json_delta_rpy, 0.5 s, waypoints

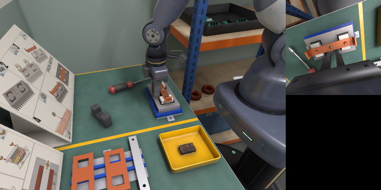R 334 -193 60, 0 0 -100, 4 100 0, 18. Base. Camera 510 293 471, -19 -74 -64, -96 28 -3

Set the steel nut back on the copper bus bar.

{"arm": {"position": {"x": 0.1, "y": 0.4, "z": -6.1}, "rotation": {"roll": -0.1, "pitch": -0.1, "yaw": -0.1}, "grip": 0.00}, "base": {"forward": 0.1, "left": -0.2, "turn_left": 0.0}}
